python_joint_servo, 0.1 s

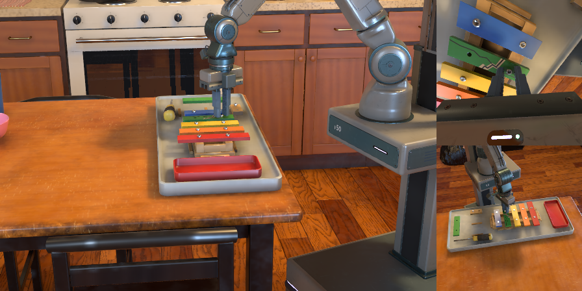R joints 35 29 30 107 -19 48 -96, 533 -100 81, 0 0 -100, -98 -18 0, 18. Torso joints 405. Camera 1243 1421 630, -39 -85 -36, -91 42 -1
arm.servo_j([0.614, 0.512, 0.520, 1.870, -0.330, 0.843, -1.676])
arm.gripper.move(0.018)
torso.move(0.405)

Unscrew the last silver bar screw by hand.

arm.servo_j([0.509, 0.485, 0.384, 1.874, -0.240, 0.824, -1.208])
